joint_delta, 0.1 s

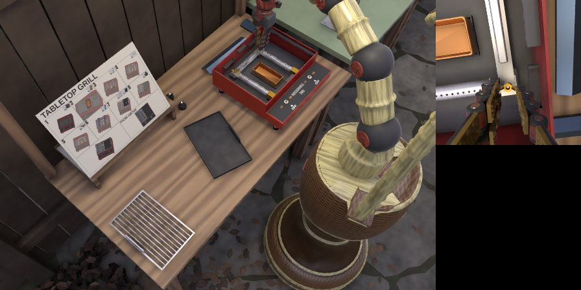R joints 37 35 26 68 0 51 -107, 591 -417 926, 0 0 -100, 94 -33 0, 22. Torso joints 247. Base. Camera 184 794 2218, 23 -44 -87, -89 -45 0

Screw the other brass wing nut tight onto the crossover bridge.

R499495503505499493207500 B500500500
